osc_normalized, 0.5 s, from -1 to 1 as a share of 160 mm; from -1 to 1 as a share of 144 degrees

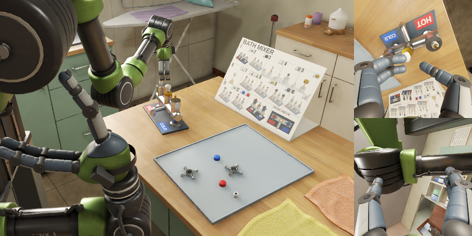R 76 -219 1404, -72 3 69, -69 2 -72, 126, tips 0 -75 146, 12 74 147, -12 74 147. L 325 657 1033, 5 -6 -100, 17 98 -6, 24, tips 0 21 129, 12 -20 131, -12 -20 131. Base. Camera 220 -660 1666, 10 84 -53, 99 -11 0

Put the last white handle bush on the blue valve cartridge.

[0.001, -0.004, -0.001, 0.000, 0.000, 0.000, -1.00, 0.000, 0.000, 0.000, 0.000, 0.000, 0.000, 0.000, 0.000, 0.000, 0.219, -0.682, -0.087, 0.003, 0.004, -0.004, 0.62, 0.000, 0.000, 0.000, 0.000, 0.000, 0.000, 0.000, 0.000, 0.000, 0.000, 0.000, 0.000]
